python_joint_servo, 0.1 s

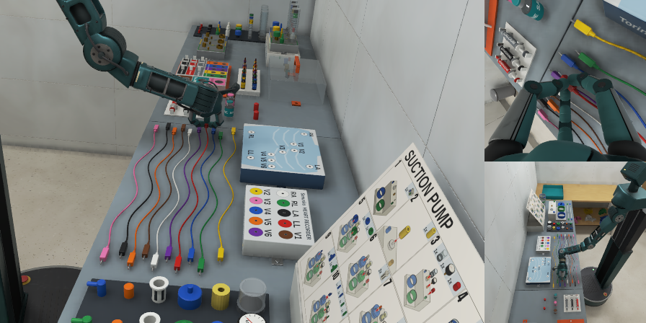R joints 10 19 54 76 -81 74, 508 119 52, 15 55 -82, -19 -80 -57, 2, tips 0 -2 149, 11 7 152, -12 7 152. Torso joints 808. Base. Camera 242 -1289 705, 23 85 -48, 97 -22 9
arm.servo_j([0.167, 0.337, 0.935, 1.335, -1.417, 1.288])
arm.gripper.move(0.002)
arm.move_thumb(0.000, -0.002, 0.149)
arm.move_index(0.011, 0.007, 0.152)
arm.move_middle(-0.012, 0.007, 0.152)
torso.move(0.808)
base.move(0.000, 0.000, 0.000)

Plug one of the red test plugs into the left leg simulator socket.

arm.servo_j([0.167, 0.341, 1.038, 1.231, -1.461, 1.359])
arm.gripper.move(0.000)
arm.move_thumb(0.000, 0.006, 0.145)
arm.move_index(-0.009, -0.004, 0.139)
arm.move_middle(0.008, -0.004, 0.139)
